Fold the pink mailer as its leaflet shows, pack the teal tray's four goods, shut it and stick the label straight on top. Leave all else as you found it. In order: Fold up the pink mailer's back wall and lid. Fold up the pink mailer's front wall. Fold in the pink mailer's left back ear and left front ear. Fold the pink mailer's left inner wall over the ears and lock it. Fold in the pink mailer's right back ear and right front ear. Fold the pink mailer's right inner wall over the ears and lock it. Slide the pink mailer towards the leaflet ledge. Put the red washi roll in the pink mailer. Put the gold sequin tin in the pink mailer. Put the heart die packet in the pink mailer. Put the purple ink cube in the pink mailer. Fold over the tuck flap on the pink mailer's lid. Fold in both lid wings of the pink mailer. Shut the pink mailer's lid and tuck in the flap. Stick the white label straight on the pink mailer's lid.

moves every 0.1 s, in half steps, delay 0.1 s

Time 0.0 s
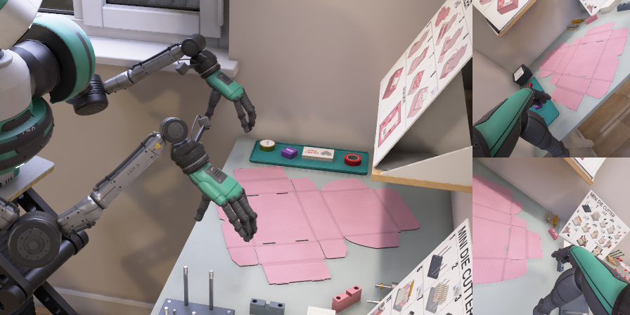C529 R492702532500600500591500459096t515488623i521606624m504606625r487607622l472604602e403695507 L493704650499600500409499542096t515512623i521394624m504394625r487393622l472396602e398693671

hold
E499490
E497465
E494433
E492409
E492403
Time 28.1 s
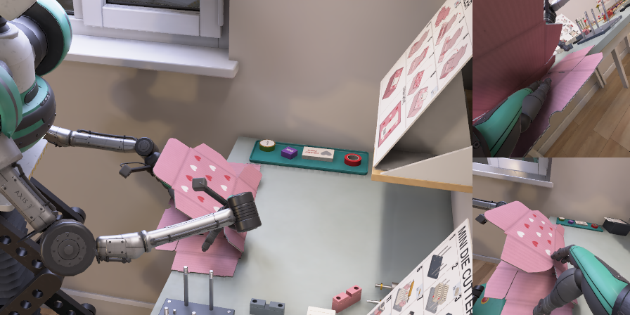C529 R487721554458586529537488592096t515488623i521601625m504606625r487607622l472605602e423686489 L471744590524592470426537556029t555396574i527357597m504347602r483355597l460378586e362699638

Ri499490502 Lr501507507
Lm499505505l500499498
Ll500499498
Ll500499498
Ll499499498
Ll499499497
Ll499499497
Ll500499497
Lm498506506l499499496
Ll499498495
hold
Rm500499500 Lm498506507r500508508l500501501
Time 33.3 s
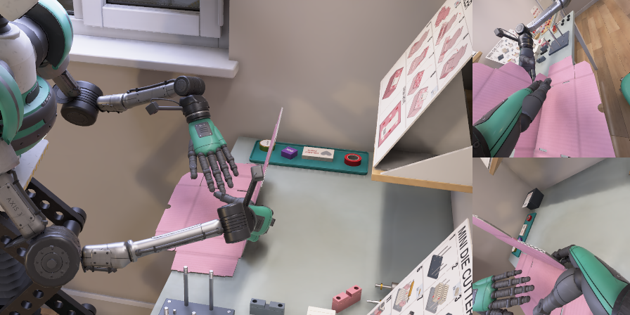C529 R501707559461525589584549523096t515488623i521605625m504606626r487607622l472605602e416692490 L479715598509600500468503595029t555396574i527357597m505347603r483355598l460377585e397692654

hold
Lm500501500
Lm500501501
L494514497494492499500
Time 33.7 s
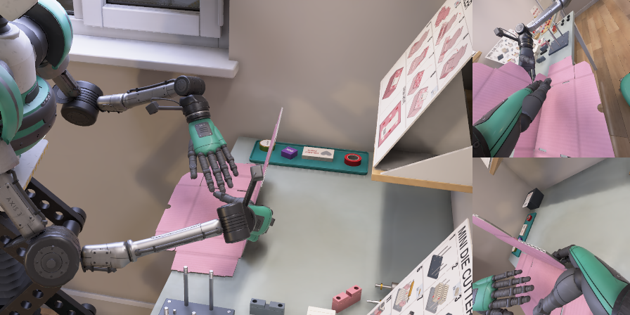C529 R500707559461525589584549523096t515488623i521605625m504606626r487607622l472605602e416692490 L479715598509600500468503595029t555396574i527357597m505347602r483355598l460377585e398692654

L484542489480472499500
L473568483470456497500
L467580480466448498500
L467580482464448496500
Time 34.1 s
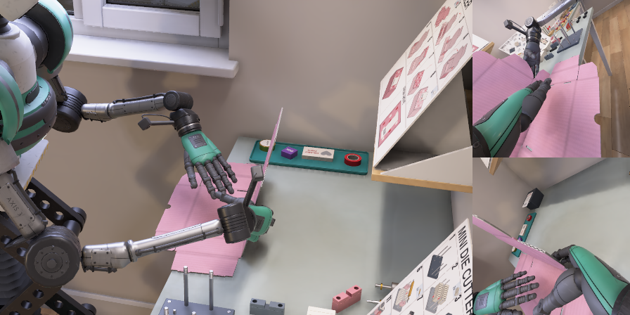C529 R500707559461525589584549523096t515488623i521605625m504606626r487607622l472605602e416692490 L475726594512598485445519582029t555396574i527357597m505347602r483355598l460377585e381697650

L467580482464448496500e380516430
L472570485472456497500
L483552491484474499500
L494534497496492499500
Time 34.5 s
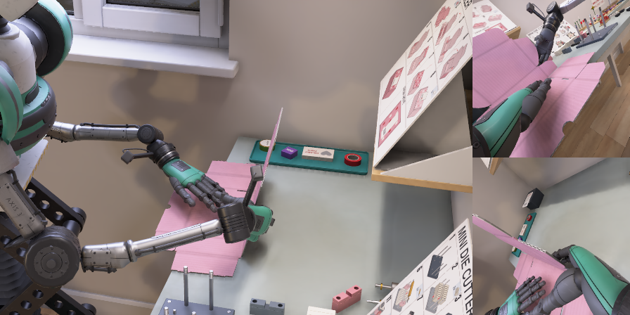C529 R500707559461525589584549523096t515488623i521605625m504606626r487607622l472605602e416692490 L470740591520593471425534557029t555396574i527357597m505347602r483355598l460377585e362699639

L500528500
L502526500
L500524500
R492504501497492491500 L498522500r500503503
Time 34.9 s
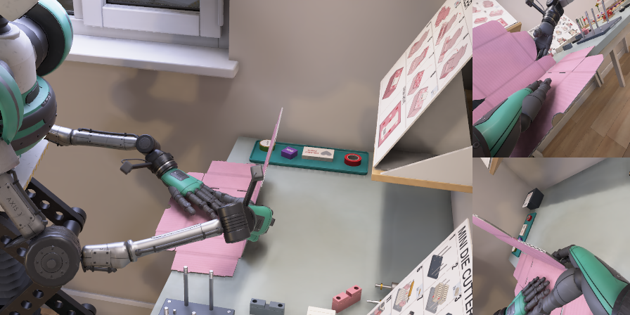C529 R500707559461525589584549523096t515488623i521605625m504606626r487607622l472605602e416692490 L470744591521593470425535557030t555396574i527357597m505345601r483353596l460377585e363699639

R475514504492474474500 L498518500r499503503
R463522504487460459500 Lr499503502
R460520499488454451500 Lm499503504r499503503
R462516495491452450500 Ll500502502
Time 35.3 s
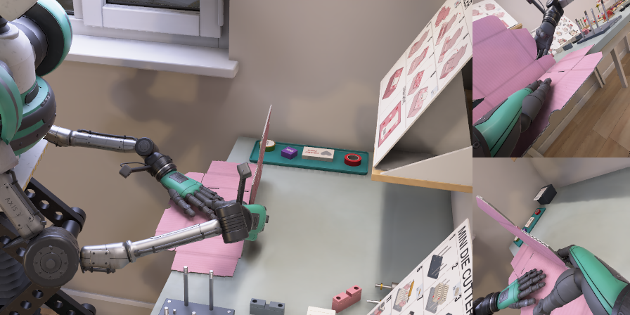C529 R494711559451542576587530540096t515488623i521605624m504607625r487607622l472605602e415691489 L470745591523593470426537556031t555396574i527356596m505344599r483353594l460376583e362699639

R467516494494452450500 Lm499504505r499502503l500502503
R473520491499450449500 Lm499503504r499503503l500503503
R478526488499444447500 Lm499504504r499504504
R484528489497442447500i500501500 Lm499503504r499504505l500502502
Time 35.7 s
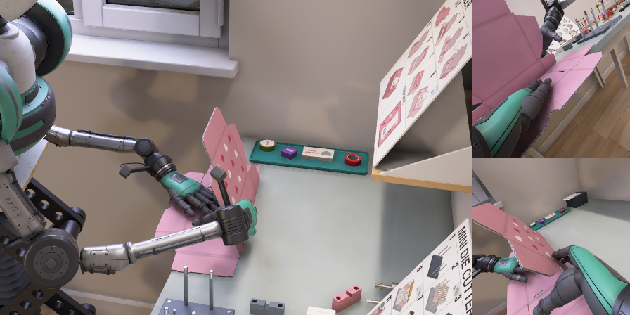C529 R488716557446562557573502568096t515488623i521606624m504607625r487607622l472605602e417690488 L470745591523593470426537556031t555396574i527356596m505344600r483353594l460376584e362699639

R489526492491442450500m500499500 Lm499504504r499506507l500503504
R493522495486448453500 Lm499505505
R494518497479456456500m500498500 Li500501502m499504504r499505506
R494514499480468466500m500497500 Lm499506506
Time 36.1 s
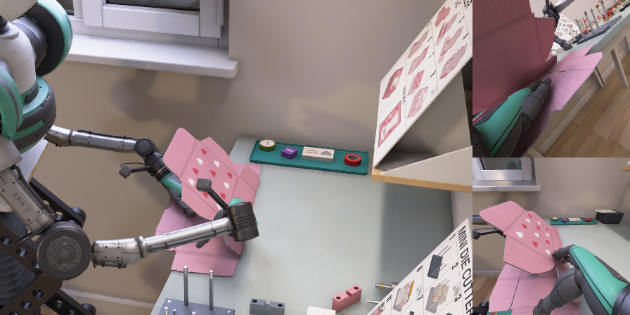C529 R486720554453581535546488588096t515488623i521608623m503609625r487607622l472605602e421688489 L471745590523592470426537557030t555396574i527356597m504345600r482354595l460376584e362699639

Ri501497501m500495501 Li500501501r499505506
R494512501492494497500 Li500504503m499506506r499506507
Ri501495502m501493502 Li500505504m499506507
Ri501494502 Li500500499m499505506
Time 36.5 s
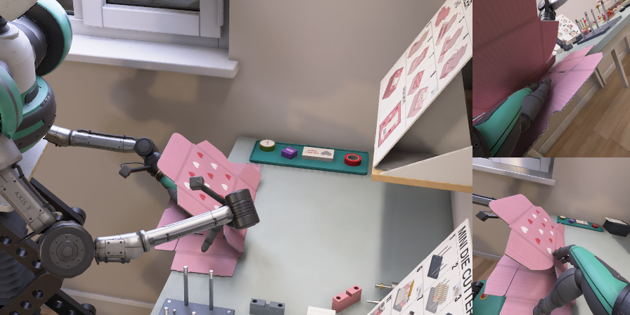C529 R487721554461588526536489593096t515488623i521609623m503610624r487607622l472605602e422686488 L471745590524592470426537556029t555396574i527358599m504347601r482354597l460377585e362699639

Ri501493503m501492503 Li500499498m499505506l501502502
Ri501493503m501491503 Li500499497r499505506
Ri501492503 Li500499497
Rm501491502 Li500499497r499505505
Rm501491502 Li500499496
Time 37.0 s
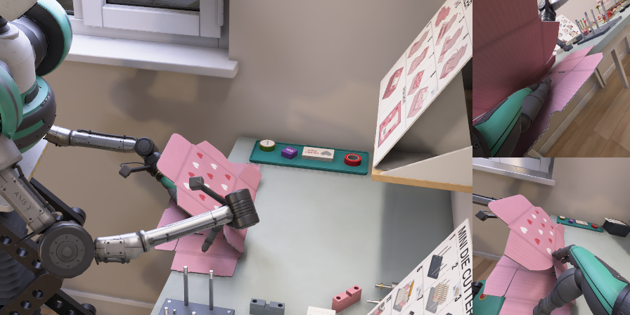C529 R487721554461588526536489592096t515488623i521607624m504609625r487607622l472605602e422686488 L471745590524592470427538556029t555396574i527358599m504347602r482354597l460378586e362699639

Ri500493502m501490502 Lr499504504
R492512501 Li500499497r499506506
Li500500501l500502502
Rm502490502 Li500502503r499507507
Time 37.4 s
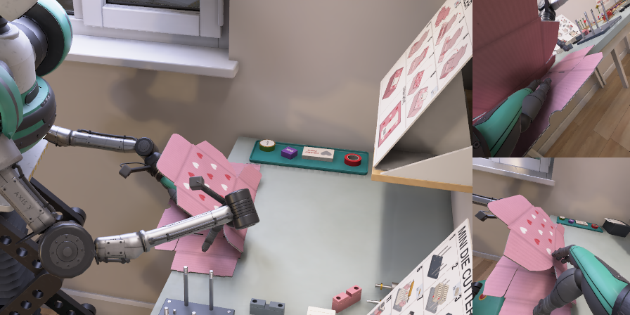C529 R487721554461588526536488592096t515488623i521607624m504608625r487607622l472605602e422686488 L471745590524592470427538557030t555396574i527357595m504346601r482354596l460377585e362699639

Ri501493502 Li500501502
Rm502489501 Li500499500
Ri500493502 Lm499506506
Ll501501501
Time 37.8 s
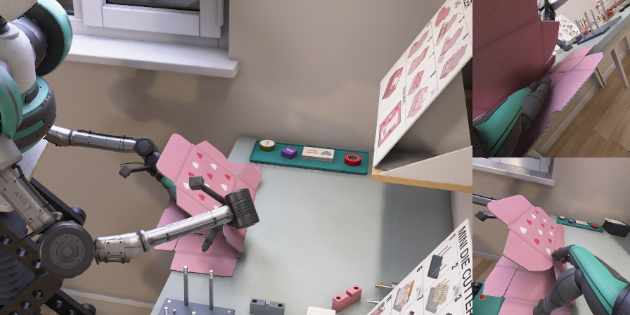C529 R487721554461588526536489592096t515488623i522606624m504607625r487607622l472605602e422686488 L471745590524592470427538557030t555396574i527357597m505346602r482355597l460378585e362699639

Lm499506506r499507507
hold
Ri500492502m501490502 Li500500499r499507508l500502502
Ri499491502
Ri499490503 Li500500499l500501502
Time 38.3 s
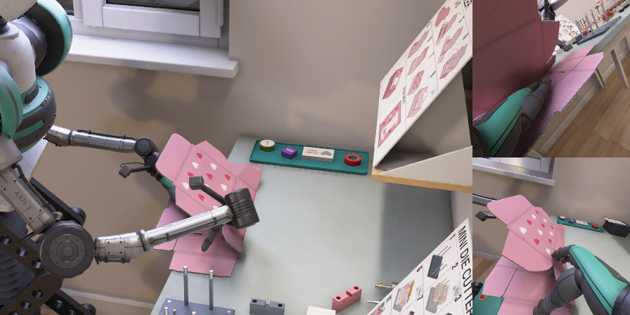C529 R487721554461588526536489592096t515488623i522605624m504606625r487607622l472605602e422686488 L471745590524592470427538557030t555396574i527357597m505347602r483355597l460378585e362699639

Ri499489503
Ri500489503 Lm498506507
Ri500488503 Li500500501r498507507l500501501
hold
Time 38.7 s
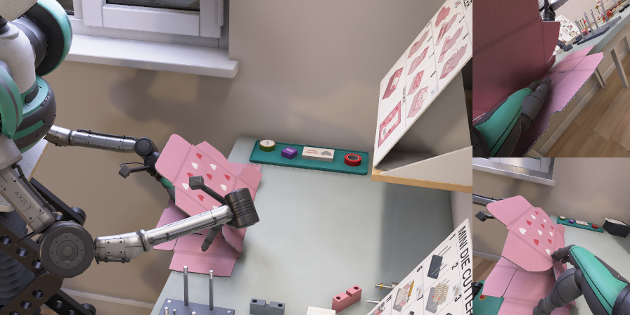C529 R487721554461588526536489592096t515488623i521603625m504606625r487607622l472605602e422686488 L470745590524592470427538557030t555396574i527357596m505347602r483355597l460377586e362699639

Lm498506506
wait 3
Rm500492501
hold
Lm497505506r498508507
Rm501493501 Ll499501500
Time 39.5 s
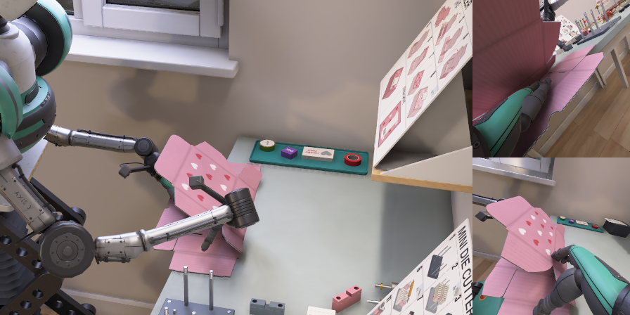C529 R487721554461588526536489593096t515488623i521603625m504605626r487607622l472605602e422686488 L471745590524592470427538557030t555396574i527357597m505347602r483355597l460377586e362699639

hold
L498514502r498507508
Lm498506506r498506507
Ri499488502 Lr498507508l500500501
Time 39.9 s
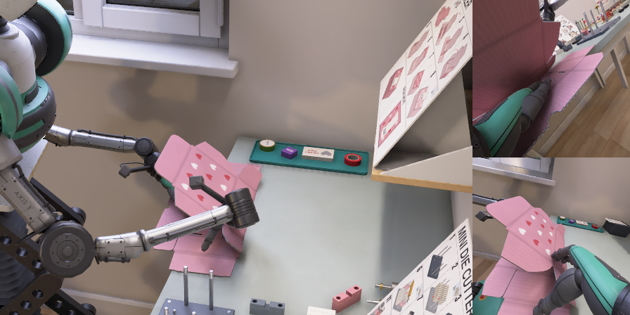C529 R487721554461588526536489593096t515488623i521603625m504605626r487607622l472605602e422686488 L470745590524592470427538557030t555396574i527357597m504346602r482355597l460378585e362699639

Rm501494501 Lr499508509l500499500
Lm498506506l501501501
hold
Ri500488503 Lr498507507
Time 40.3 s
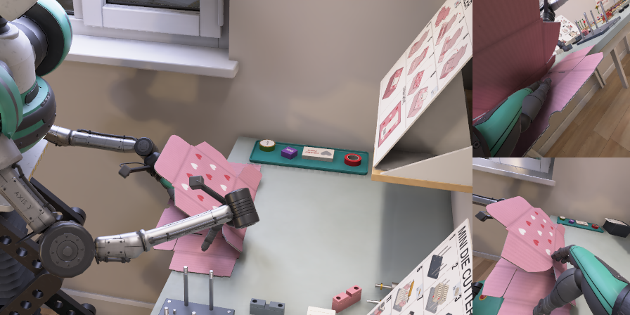C529 R487721554461588526536489593096t515488623i520602625m504605626r487607622l472605602e422686488 L470745590524592470427538557030t555396574i527357597m504346602r482355597l460377585e362699639

Ll500501502
Ri500489503m500495501 Ll500500501
Lm499506506r499508508l500501501
Ll500501500
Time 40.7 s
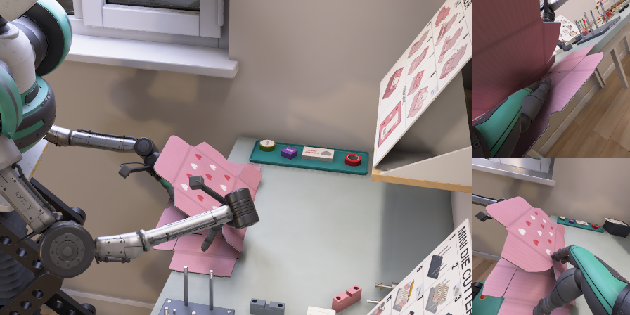C529 R487721554461588526536489593096t515488623i520602625m504605626r487607622l472605602e422686488 L470745590524592470427538557030t555396574i527357597m504346602r482355597l460377585e362699639

Ll500501501
Ri501490502m501495500 Lr498508508
Rm501496500 Ll500501502
Ll500501501
hold
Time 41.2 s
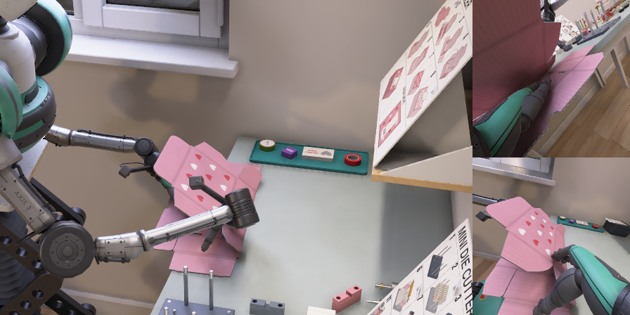C529 R487721554461588526536489593096t515488623i521602625m504605625r487607622l472605602e422686488 L471745590524592470427538557030t555396574i527357597m504347602r482355597l460377585e362699639

hold
Ri500489502m500497501 Lm499506507
Lr499509508
hold
Ri501488503
Lm498506506
Rm500498501 Lr498508508
Ri500489502
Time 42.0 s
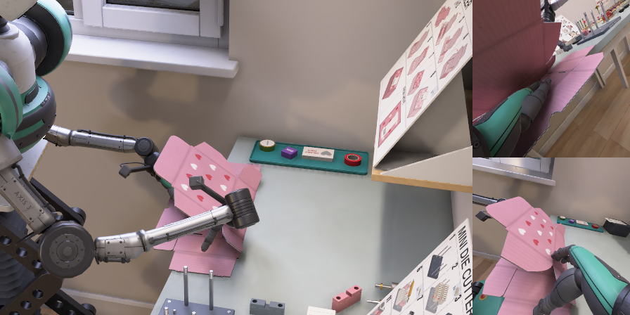C529 R487721554461588526536489593096t515488623i521602625m504606625r487607622l472605602e422686488 L471745590524592470427538557030t555396574i527357597m504347602r482355597l460378585e362699639

hold
Lr499508509
Ri500489503 Ll499500500
Ri500488503 Lr499509510
Ri501489503m500499501 Lm499505506r499509509
Ri501489502 Ll500500501
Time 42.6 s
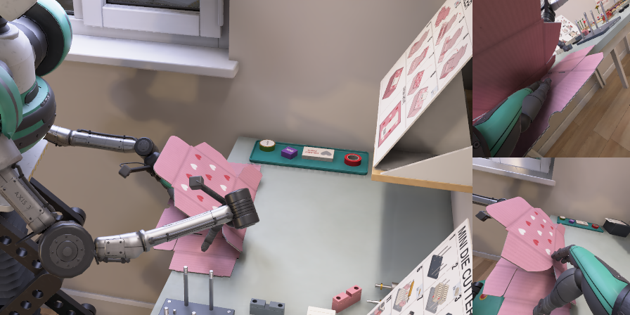C529 R487721554461588526536489593096t515488623i521602625m504606625r487607622l472605602e422686488 L470745590524592470427538557030t555396574i527357597m504347602r482355597l460377585e362699639

Lr499508508
Lm499504504r499509509
Rm499499500 Ll501502502
Ll501503503
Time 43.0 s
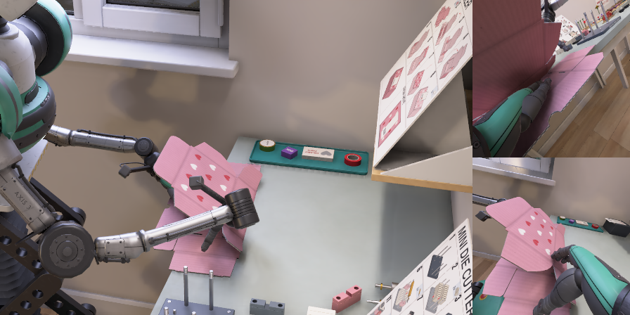C529 R487721554461588526536489593096t515488623i521602625m504606626r487607622l472605602e422686488 L470745590524592470427538557030t555396574i527357597m504346602r482355597l460377585e362699639

Lm499506505l501501501
Ll500500499
Rm500499500
Lm499504505l500500499
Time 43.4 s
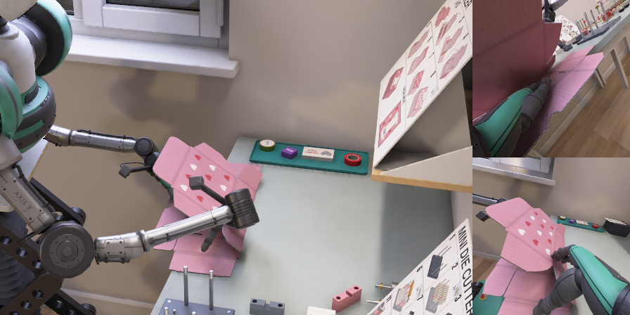C529 R487721554461588526536489593096t515488623i521602625m504606625r487607622l472605602e422686488 L471745590524592470427538557029t555396574i527357597m504347602r483355597l460377585e362699639

Ri500489503 Lr498509509l500501501
Ll500500501
R498508500505510519500i500489502m500499500 Lm499505506l500499499
R500502500516526537500 Ll500500501
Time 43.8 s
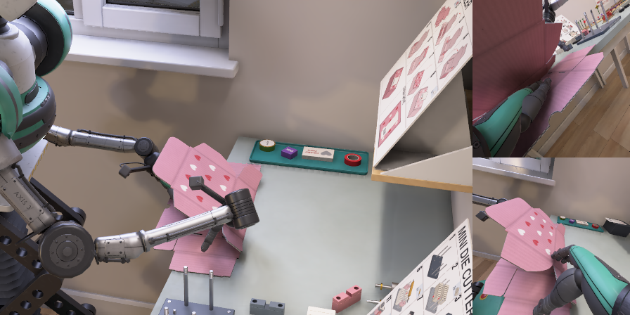C529 R487721554460588526536489592096t515488623i521602625m504606625r487607622l472605602e422687488 L471745590524592470427538557030t555396574i527357597m504347602r482355597l460377585e362699639

R502494502520542548500i500490502m500501500
R505486505514552549500i500491502 Ll500501501
R509478508507554550500i500495501 Ll500500499
R514474511504554549500i500497501e476510488 Ll500500499
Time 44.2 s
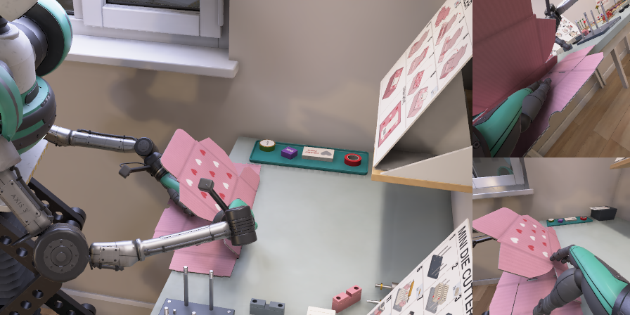C529 R487718556447569550565494576096t515488623i521593627m504606625r487607622l472605602e418690488 L470745590524592470427538557030t555396574i527357597m504347602r482355597l460377585e362699639

R520476512502550549500i500499500
R525480510500546547500i500501500 Ll500500501
R529478509502542545500i500504499
R531478507503540543500
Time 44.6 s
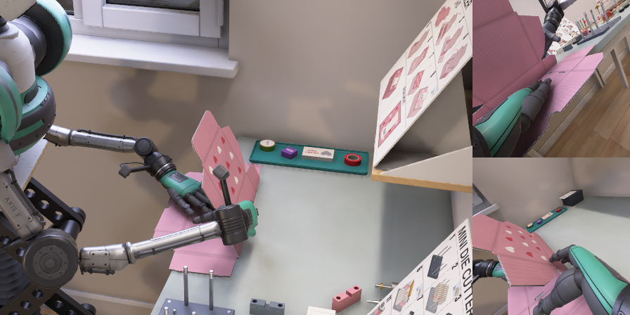C529 R491713558447550568584519551096t515488623i521593627m504606625r487607622l472605602e416691487 L470745590524592470427538557030t555396574i527357597m504346602r482355597l460376584e362699639

R532482504507538542500i500507498
R531490499512538539500i500509498
R529492495513534533500i500509498 L498494502r499510509l501503503
R527490497510528526500 L498470502
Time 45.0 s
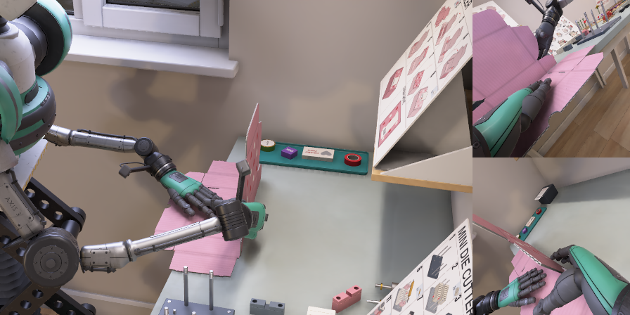C529 R496709559454535582587539532096t515488623i521601626m504606625r487607622l472605602e416691488 L471745590524592470427538557030t555396574i527357597m504346602r482355597l460377585e362699639

R519490497505518517500 L509444506513516508500m499505504l500500499
R508494499 L522424512525536506500m500500499r500504503l499498497e575498546
L531412518536550504500m501496495r501494495e609492562
L533412520538554505500m501495495r501491492e622482560
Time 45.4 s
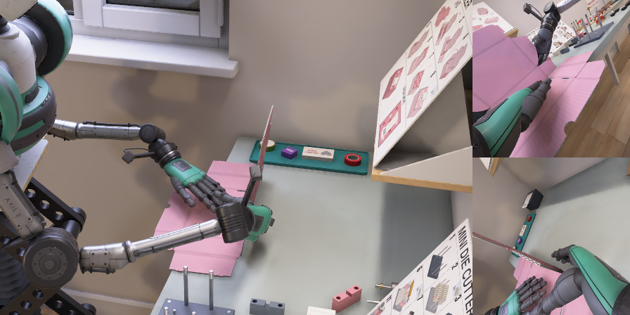C529 R500707559462525589585549522096t515488623i521605624m504606625r487607622l472605602e415691489 L473733592517596478435528571027t555396574i527357597m503351606r481364606l460378585e374698646

L531416520536554504500e627474551
L531416518534552504500
L520440514524536502500r500499499
L509470508512516502500
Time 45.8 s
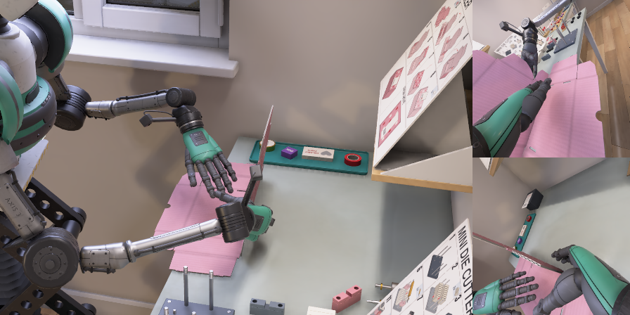C529 R500707559462525589585549522096t515488623i521605624m504606625r487607622l472605602e415692489 L479717597510599498466506594030t555396574i527357597m504347602r482356598l460377585e397692655

L500496502502504502500
hold
hold
Lt502501501i500501501
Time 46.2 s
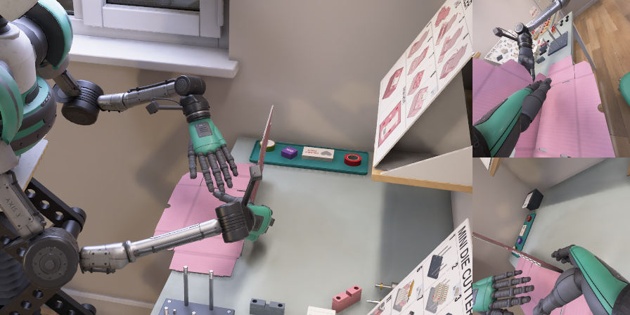C529 R500707559462525589585549522096t515488623i521605624m504606625r487607622l472605602e415692489 L479715598509600500469503595030t555396574i527357597m504347602r482355598l460377585e398692655

Lt516514509i499507508m500504505r500501501
Lt523541526i497519517m500517514r502508508l502502503
Lt505569541i495527521m500529518r503516514l505508509
Lt465586541i496527517m500533516r504525517l509515515
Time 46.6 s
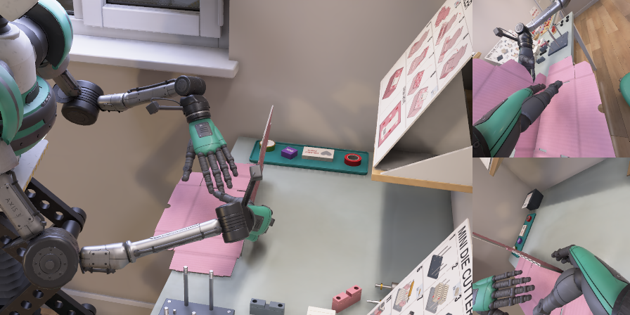C529 R500707559462525589585549522096t515488623i521605624m504606625r487607622l472605602e415692489 L479715598509600499469503595051t576436601i524375614m504365616r484364606l462380589e398692655

Lt446573523m500528509r503523513l510517514
Lt453544506i499510504r502515507l506510508
Lt475522497m500508501r501512505
Lt490509497
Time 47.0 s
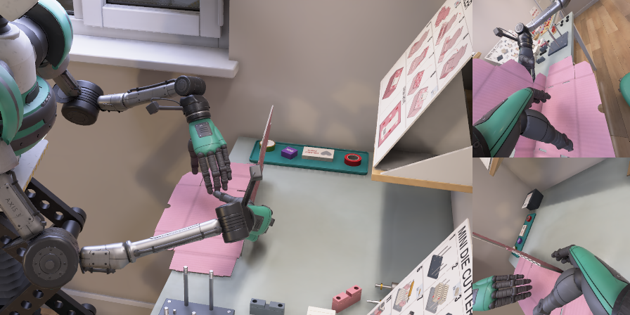C529 R500707559462525589585549522096t515488623i521605624m504606625r487607622l472605602e415692489 L479715598509600499469503595096t522506625i521394624m504392625r487387619l471396602e398692655

R499498492503500496500t500503501i500497501m500497500r500497500l500498501 L500500500t495498500i500507502m500504500r500507502l501501501
R491490450507500481500t500508501i500492501m500492500r500492500l500494503 L506502499500506498500t498490501i500513502m500509500r500510500l501505503
R485478400512502468500t500511501i500489501m500488500r500488500l500492504 L514504498500512498500t499484501i500515501m500512500r500512500l501508505
R482462371505506472500t500512500i500488500m500488500r500488500 L519504497502516498500t500487500i500511500m500512500r500512500
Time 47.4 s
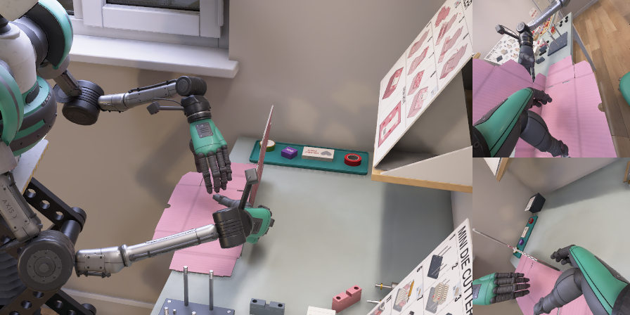C529 R499706553464526590588541523091t515494624i521599626m504600625r488600622l472600604e413692487 L480716598510600499471504596086t515503625i521405626m504400625r487400622l472399604e398692655

R481452375496508487500t500512500i500489500m500488500r500488500l501495502 L519504497502516498500t500490500i500508500m500512500r500512500l501508503
R467460411478512488500t500504500i500499500m500499500r500494500l501494503 L519504497502516498500i500504500m500505500r500505500l500507502
R447478452463516479500t500516500i500493500m500495500r500495500l500491503 L518506499502516500500i500503500m500505500r500505500l500506501
R426498493447520466500t500504500i500497500m500495500r500497500 L518504501500516500500t500497500i500500499m499500500r500503500
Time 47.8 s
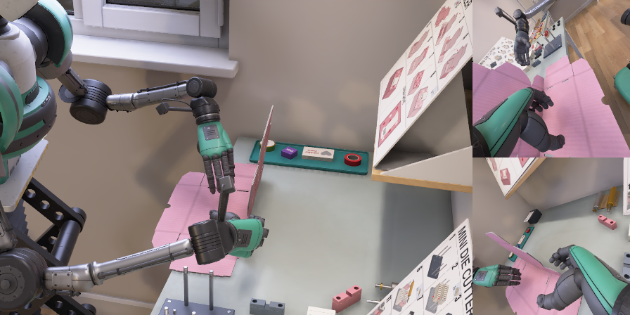C529 R495699532475537590594530514069t515506624i521589626m504590625r488588622l473592608e403692475 L484717597511599500482502598063t515491625i521415626m504412625r487412622l473413610e403691654

R414508517438520461500m500495500 L516504499500516498500t500491500i500503500m500502500r500503500l499499499
R408514537434516462500i500499500m500498500 L516504499500516498500t500499500i500501500m500501500
R411514547430510470500e443504498 L518504499502516498500t500503500m500502500
R416518560425504485500e496516526 L520504500502516498500i500499500
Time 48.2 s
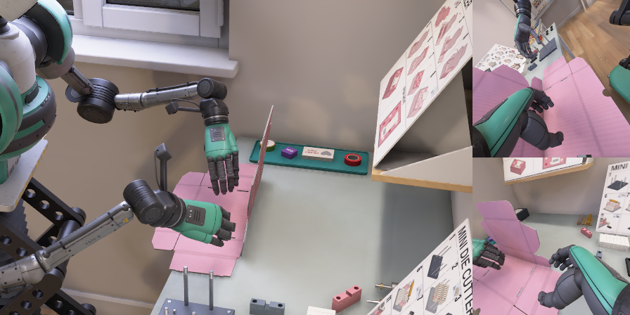C529 R476703535502578562600504492060t515510624i521584626m504585625r488585622l472587610e381691465 L488718597511599499495501600058t515488625i521417625m504414625r487415622l473416611e410689652

R424520574422500494500 L519506497502516498500
R435522594431498486500 L518506499500516498500
R440526611444492472500 L518506499500516500500
R442530624457486458500 L514508498500514500500
